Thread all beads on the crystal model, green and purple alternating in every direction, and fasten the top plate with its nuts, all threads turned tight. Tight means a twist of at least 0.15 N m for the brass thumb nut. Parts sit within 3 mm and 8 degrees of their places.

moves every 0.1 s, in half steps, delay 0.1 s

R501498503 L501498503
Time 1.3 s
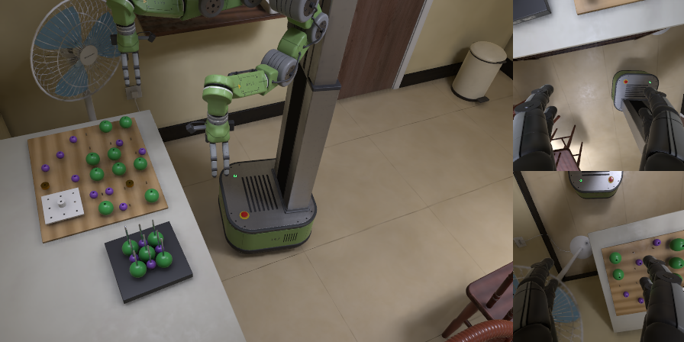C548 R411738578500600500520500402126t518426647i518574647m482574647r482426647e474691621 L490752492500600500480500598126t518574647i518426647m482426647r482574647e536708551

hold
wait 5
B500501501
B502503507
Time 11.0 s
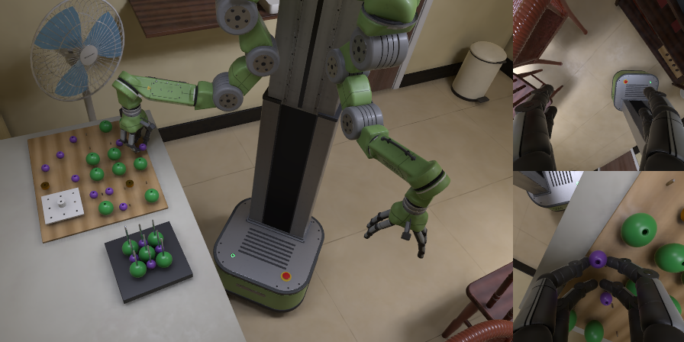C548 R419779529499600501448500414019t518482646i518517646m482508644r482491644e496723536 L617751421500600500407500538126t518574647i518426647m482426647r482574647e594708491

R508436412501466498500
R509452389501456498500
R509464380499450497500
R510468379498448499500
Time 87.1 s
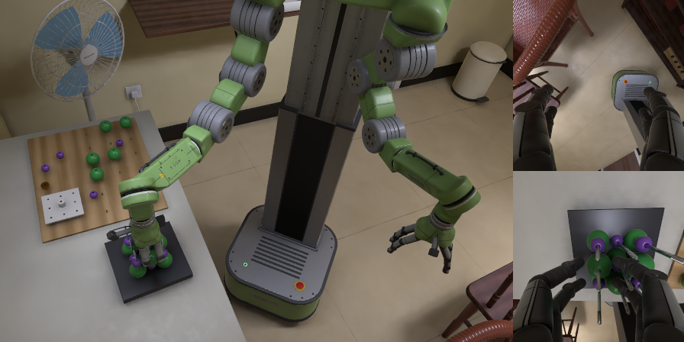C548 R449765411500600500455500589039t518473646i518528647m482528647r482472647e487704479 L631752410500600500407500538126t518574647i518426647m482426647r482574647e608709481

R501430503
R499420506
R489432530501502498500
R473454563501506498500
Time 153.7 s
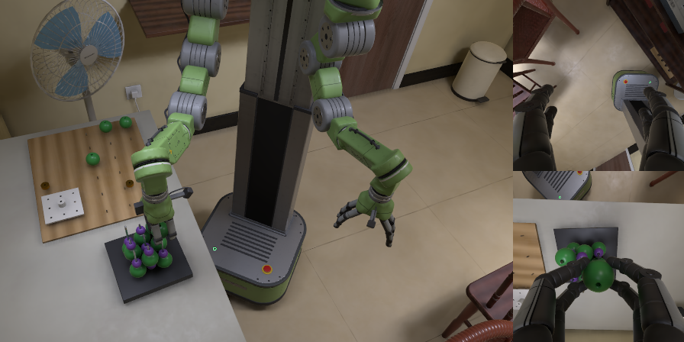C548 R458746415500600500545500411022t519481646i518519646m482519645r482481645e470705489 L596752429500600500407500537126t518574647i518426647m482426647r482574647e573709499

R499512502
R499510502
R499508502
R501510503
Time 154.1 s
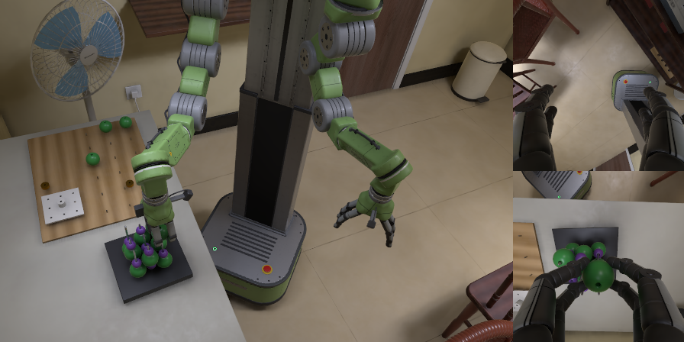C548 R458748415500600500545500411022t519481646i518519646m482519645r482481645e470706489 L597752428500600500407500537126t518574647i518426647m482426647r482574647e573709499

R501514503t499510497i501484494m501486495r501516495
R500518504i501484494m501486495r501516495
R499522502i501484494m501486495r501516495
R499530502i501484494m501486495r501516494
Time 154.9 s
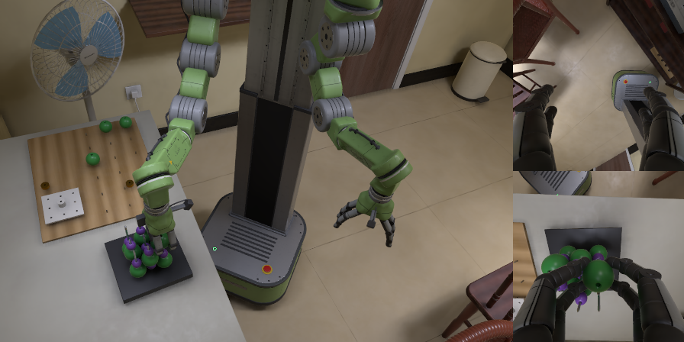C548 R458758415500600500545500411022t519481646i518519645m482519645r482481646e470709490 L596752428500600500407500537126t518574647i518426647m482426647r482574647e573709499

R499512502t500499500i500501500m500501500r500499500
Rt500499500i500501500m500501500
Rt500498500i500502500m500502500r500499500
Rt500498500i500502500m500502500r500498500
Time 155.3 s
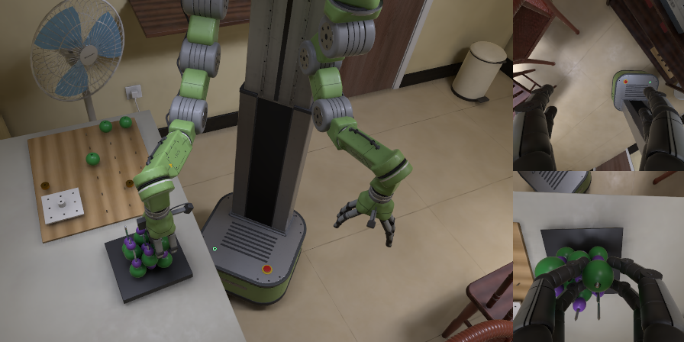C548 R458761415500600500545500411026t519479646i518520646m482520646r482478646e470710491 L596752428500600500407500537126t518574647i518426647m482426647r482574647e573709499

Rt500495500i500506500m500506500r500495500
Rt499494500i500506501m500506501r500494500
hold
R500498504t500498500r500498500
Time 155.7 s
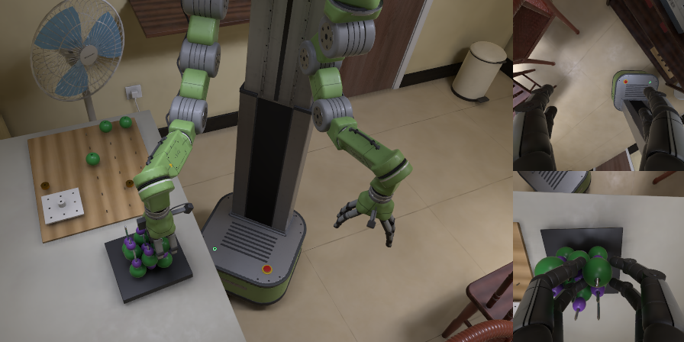C548 R458761415500600500545500411036t519474646i518525646m482525646r482474646e470710491 L597752428500600500407500537126t518574647i518426647m482426647r482574647e573709499

R499498506
Ri500501500m500501500
hold
hold
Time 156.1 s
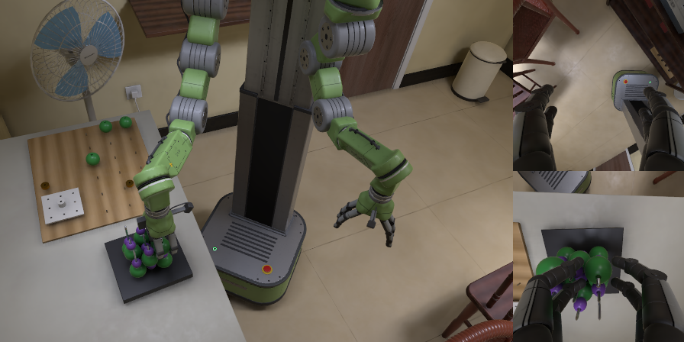C548 R458761415500600500545500411040t519472646i518528647m482527647r482472646e470711491 L597752428500600500407500537126t518574647i518426647m482426647r482574647e573709499

R499482502
R499462502
R499448502
R496444507
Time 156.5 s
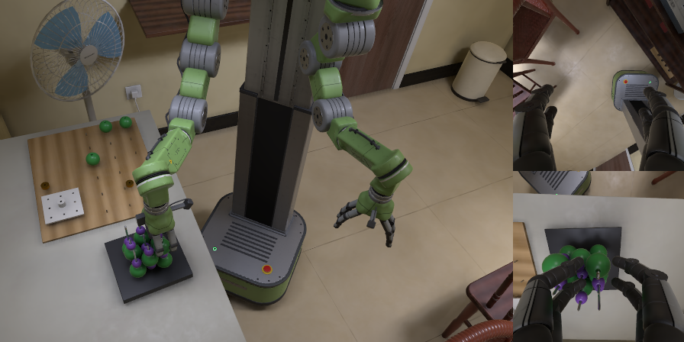C548 R458756415500600500545500411040t519472646i518528647m482528647r482472646e470709490 L596752428500600500407500537126t518574647i518426647m482426647r482574647e573709499

R481450528
R462460555
R443480578
R431496592
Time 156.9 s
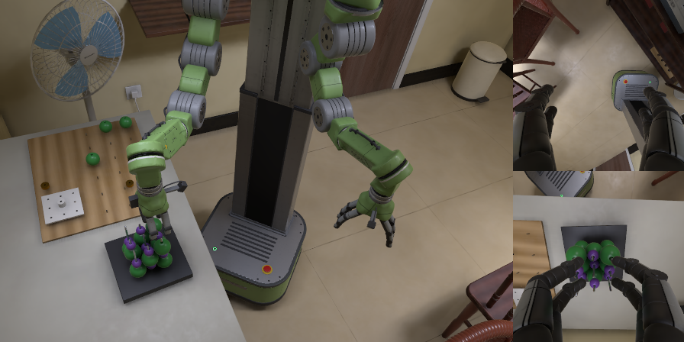C548 R452746423500600499545499411040t519472646i518528647m482528647r482472646e468708494 L597752428500600500407500537126t518574647i518426647m482426647r482574647e573709499

R427504599503498499500
R427506599
R428510598
R429516596
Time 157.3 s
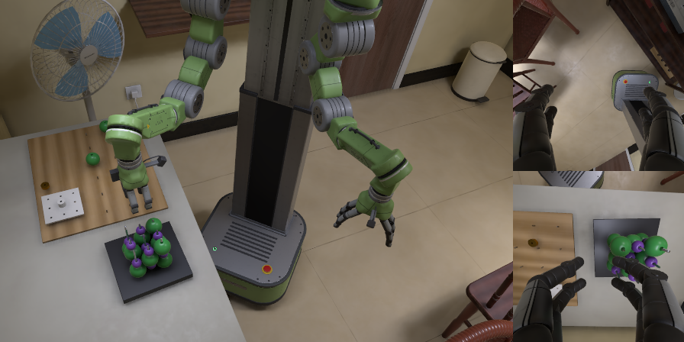C548 R437747443500600499546499411040t519472646i518528647m482528647r482472646e465711508 L596752429500600500407500537126t518574647i518426647m482426647r482574647e573709499

R429524596
R431530597502498501500
R431534597
R431536597
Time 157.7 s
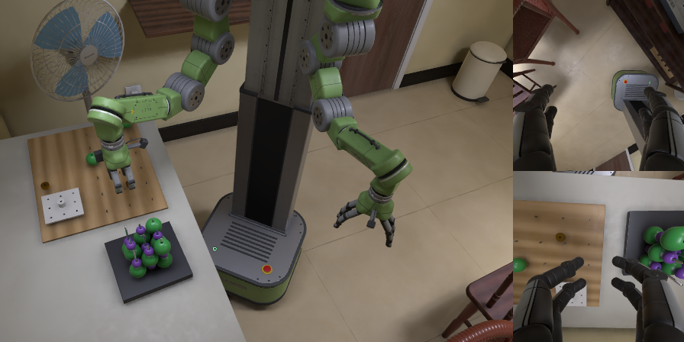C548 R421752463501600499546499411040t519472646i518528647m482528647r482472646e463715521 L596752429500600500407500537126t518574647i518426647m482426647r482574647e573709499

R431534595
R432534593
R431534592
R431534595
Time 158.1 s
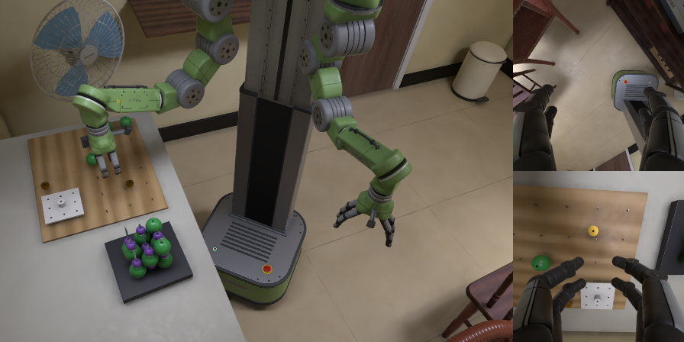C548 R406759483501600499546499411040t519472646i518528647m482528647r482472646e463718530 L596752429500600500407500537126t518574647i518426647m482426647r482574647e573709499

R431534595
R432534593501498503500
R439532585
R447532574
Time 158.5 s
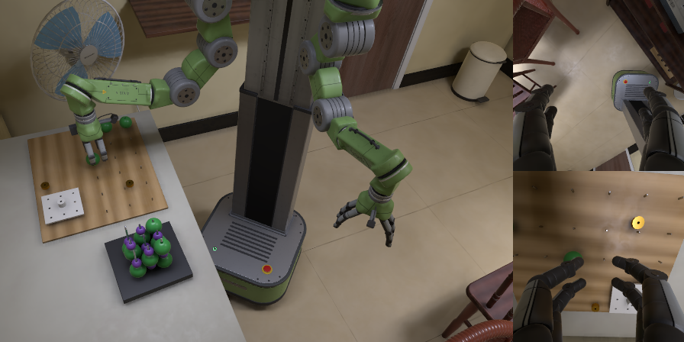C548 R391767503501600499547499412040t519472646i518528647m482528647r482472646e460721534 L596752429500600500407500537126t518574647i518426647m482426647r482574647e573709499

R463530553
R479526532
R492514514
R499504506
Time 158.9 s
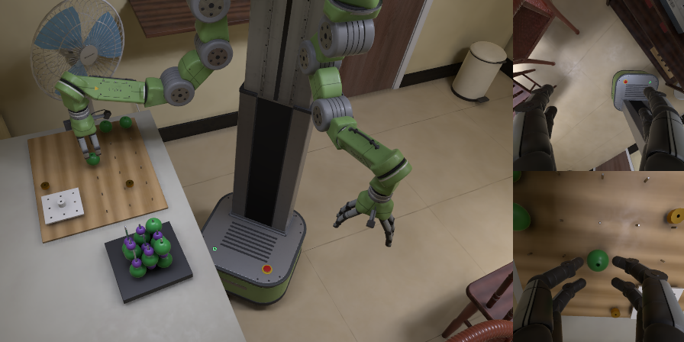C548 R384773512500600499547499412040t519472646i518528647m482528647r482472646e456722536 L596752429500600500407500537126t518574647i518426647m482426647r482574647e573709499

hold
Re503462499
Re502462501
hold
R502500501
R503500499
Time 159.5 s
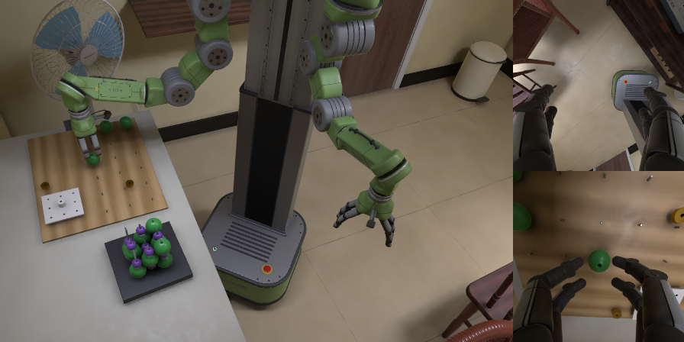C548 R384773512500600500547500412040t519472646i518528647m482528647r482472646e456722537 L596752429500600500407500537126t518574647i518426647m482426647r482574647e573709499

hold
hold
hold
R501510503
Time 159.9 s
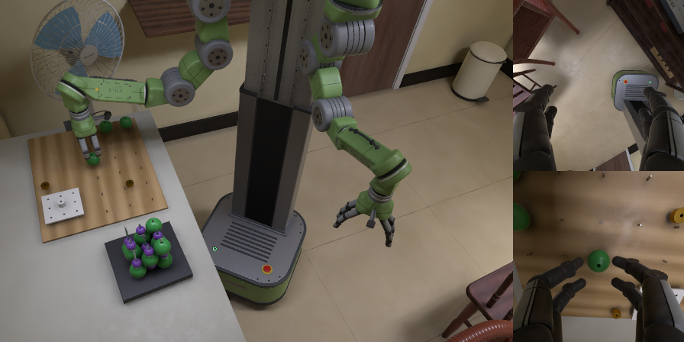C548 R384773512500600500547500412040t519472646i518528647m482528647r482472646e457722537 L596752429500600500407500537126t518574647i518426647m482426647r482574647e573709499

R501524503
R502534501
R502538501
R502532501
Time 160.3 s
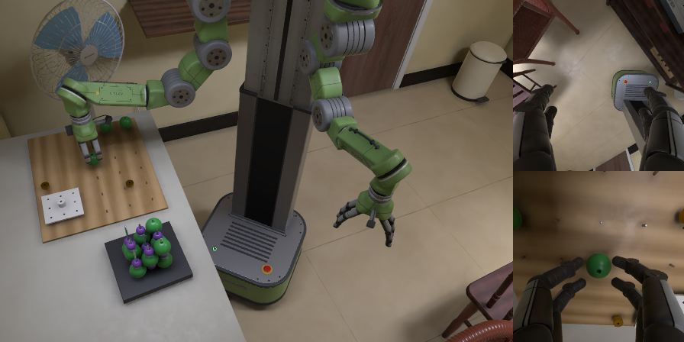C548 R384779512500600500547500412040t519472646i518528647m482528647r482472646e457723537 L596752429500600500407500537126t518574647i518426647m482426647r482574647e573709499

R502522501t500502500i500497500m500497500r500502500
R501514503500500500500t500508500i500491500m500492500r500508500
R501508503t500501500i500498500m500498500r500502500
R502504501t500505499i500492498m500492498r500508498
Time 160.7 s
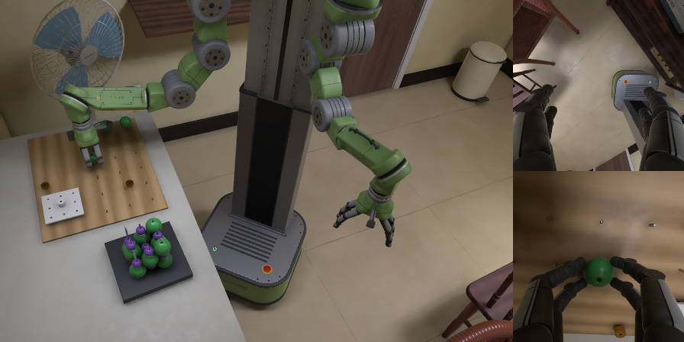C548 R384784512500600500547500412032t519476647i518524647m482524647r482476646e457724537 L596752429500600500407500537126t518574647i518426647m482426647r482574647e573709499

Rt500508497i500487496m500487496r500513496
Rt500506499i500492498m500492498r500507498
R501498503t500505499i500492498m500493498r500508498
Rt499506498i500491497m500492497r500510497
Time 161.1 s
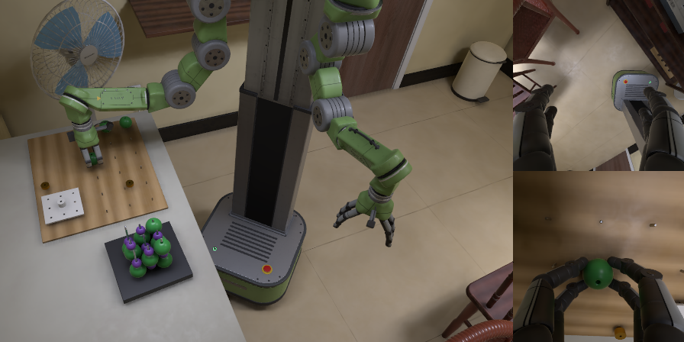C548 R384785512500600500547500412027t519478646i518521646m482520646r482479646e457725537 L596752429500600500407500537126t518574647i518426647m482426647r482574647e573709499

Rt499507498i500489497m500490497r500511497
R501496503
R502484501t500507498i500489496m500489497r500511497
R502466501
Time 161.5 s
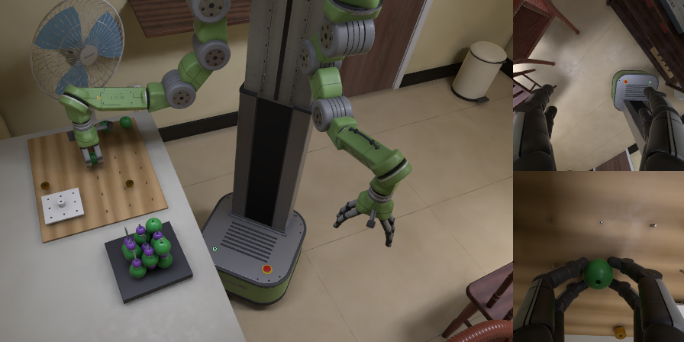C548 R384784512500600500547500412026t519478646i518520646m482520646r482479646e457725537 L596752429500600500407500537126t518574647i518426647m482426647r482574647e573709499

R504440497i500488496
R507422490t500508497m500489496r500513496
R521420464t500509497i500486495m500487495r500515495
R537428434t499510497i500485495m500486495r500516495
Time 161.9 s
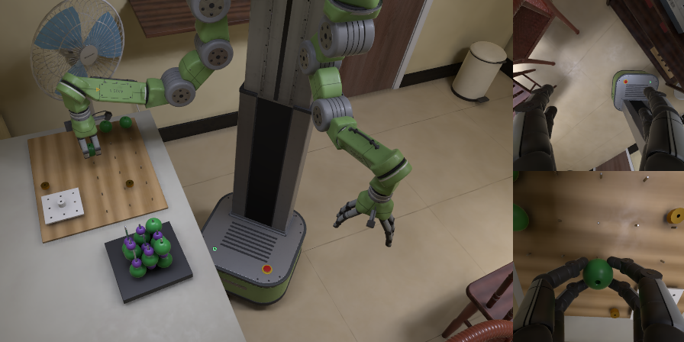C548 R385771510500600500547500412025t519479646i518520646m482520646r482479646e457722536 L596751429500600500407500537126t518574647i518426647m482426647r482574647e573709499

R547446412
R553460401m500486495r500516494
R556466398
R556468398498502499500
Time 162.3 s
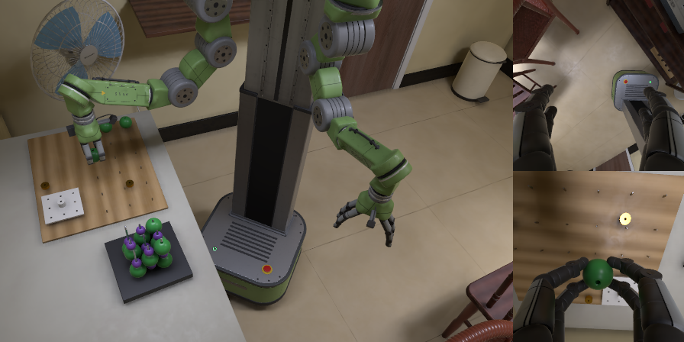C548 R396760491499600500547501412025t519479646i518520646m482519645r482479646e458719532 L596752428500600500407500537126t518574647i518426647m482426647r482574647e573709499

R556468398e499478463 Le500502500
R555468400
R556468403
R555468400498502499500
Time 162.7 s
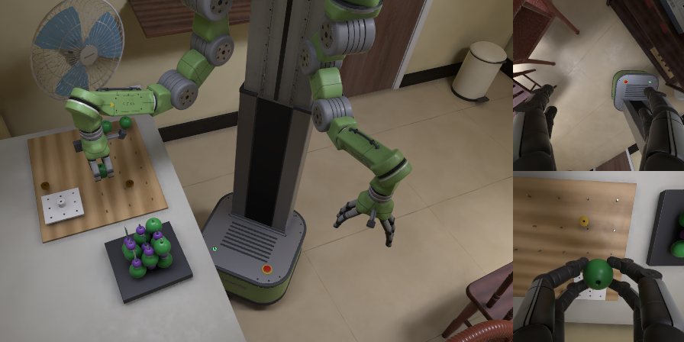C548 R408753469499600500546501411025t519479646i518520646m482519645r482480645e458715524 L596752428500600500407500537126t518574647i518426647m482426647r482574647e573709499

R553466399
R555470400
R556476398
R555482400
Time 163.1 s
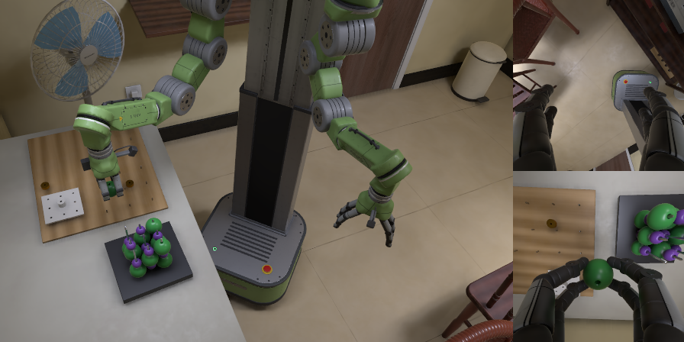C548 R420747447499600501545501411025t519479646i518520646m482519645r482480645e458710511 L596752428500600500407500537126t518574647i518426647m482426647r482574647e573709499

R551490407498502499500
R546498418
R535502439
R522502462
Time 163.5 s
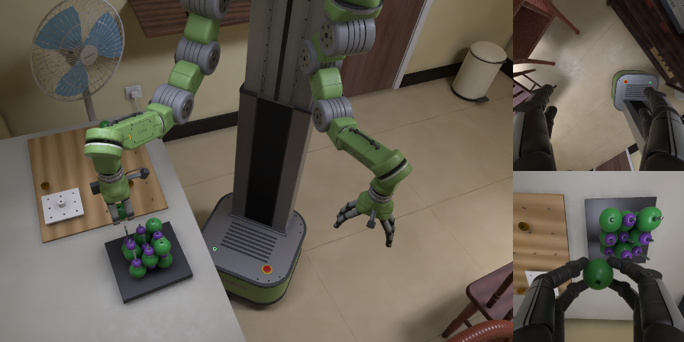C548 R430746427500600501545501411025t519479646i518520646m482519645r482480645e458706497 L596752428500600500407500537126t518574647i518426647m482426647r482574647e573709499

R511500483
R504498497
hold
hold
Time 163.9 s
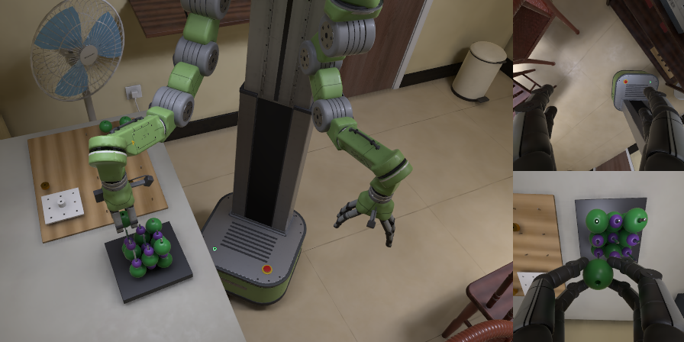C548 R433746424500600500545500411025t519479646i518520646m482519645r482480645e459705493 L596752429500600500407500537126t518574647i518426647m482426647r482574647e573709499

hold
hold
hold
R498498504
hold
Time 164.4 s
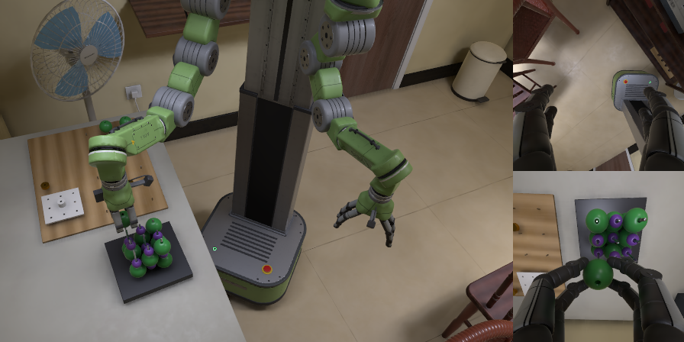C548 R432746424500600500545500411025t519479646i518520646m482519645r482480645e459705493 L596752428500600500407500537126t518574647i518426647m482426647r482574647e573709499

hold
hold
R502504501
R502510501
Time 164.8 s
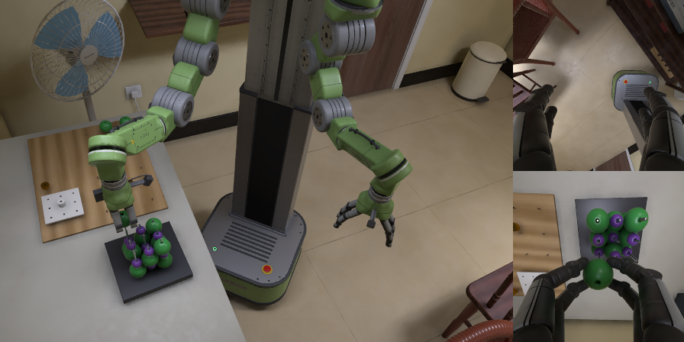C548 R432746424500600500545500411025t519479646i518520646m482519645r482480645e459705493 L596752429500600500407500537126t518574647i518426647m482426647r482574647e573709499

R502514501
R501516503
R501518503
R501522503
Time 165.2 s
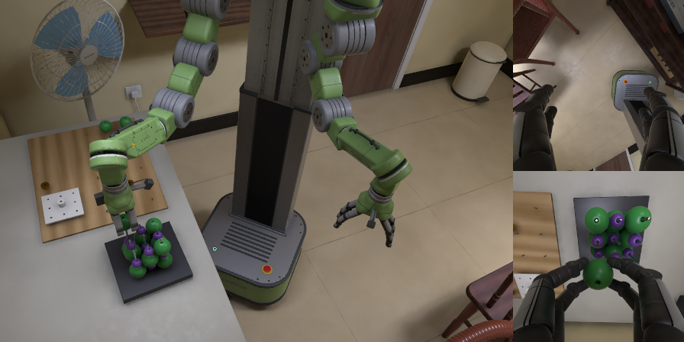C548 R432750424500600500545500411025t519479646i518520646m482519645r482480645e459707493 L596752428500600500407500537126t518574647i518426647m482426647r482574647e573709499

R499528502
R498534504
R501534503
R501528503t500507497i500489496m500489496r500512496
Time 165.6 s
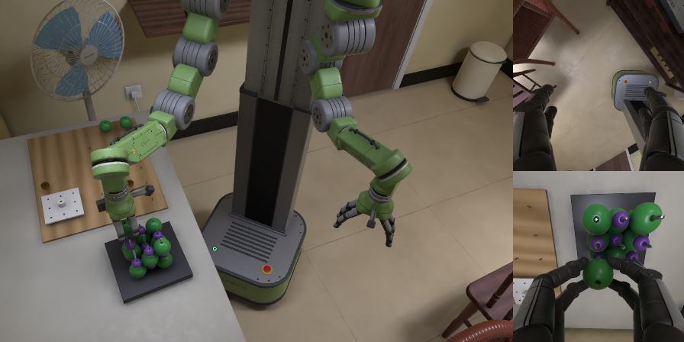C548 R432756424500600500545500411025t519479646i518520646m482519645r482480645e459709494 L596752428500600500407500537126t518574647i518426647m482426647r482574647e573709499

R501518503t500502499i500496499m500496499r500504499
R501512503t500499500i500501500m500501500r500499500
Rt500499500i500501500m500501500r500499500
Rt500498500i500502500m500502500r500499500
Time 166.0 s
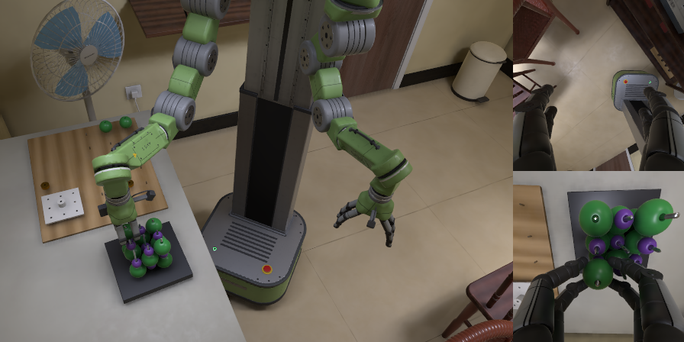C548 R433761424500600500545500411028t519478646i518521646m482521646r482478646e460711495 L596752428500600500407500537126t518574647i518426647m482426647r482574647e573709499

Rt500498500i500502500m500502500r500498500
Rt500497500i500503500m500503500r500497500
Rt500497500i500503500m500503500r500497500
Rt500498500i500502500m500502500
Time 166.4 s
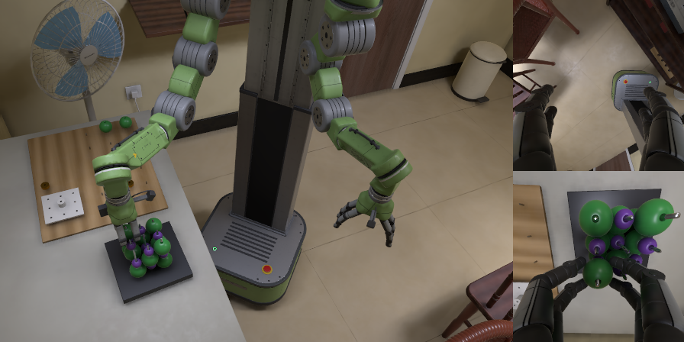C548 R433761424500600500545500411034t519474646i518524646m482524646r482475646e460711495 L596752428500600500407500537126t518574647i518426647m482426647r482574647e573709499

Ri500502500m500503500
R499488502i500502500r500499500
R499472502t499499501r500498501
R498456504m500501501
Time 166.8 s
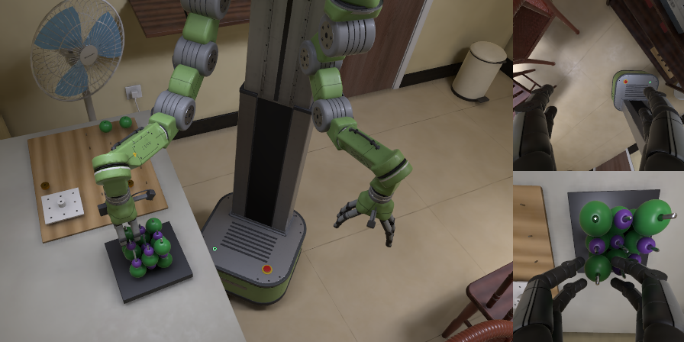C548 R432759423500600500545500411038t519473646i518527646m482527646r482474646e460711495 L596752428500600500407500537126t518574647i518426647m482426647r482574647e573709499

R500446504
R491446520i500501501
R476456549m500501500
R460476579
